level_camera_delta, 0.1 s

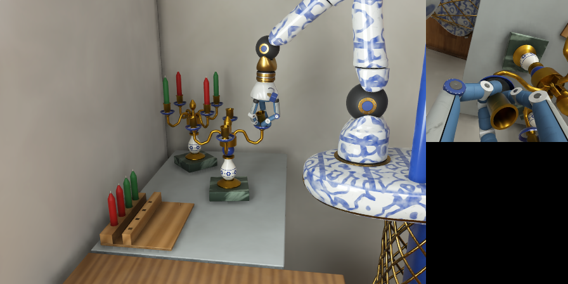R 153 348 1245, -5 100 2, -94 -5 34, 11, tips 0 -1 136, -10 18 135, -6 -18 131. Base. Camera 1395, -1 30 95, 100 3 0

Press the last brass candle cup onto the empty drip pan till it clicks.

R501493502500500500521t500518488i488461476m530506483 B500500500
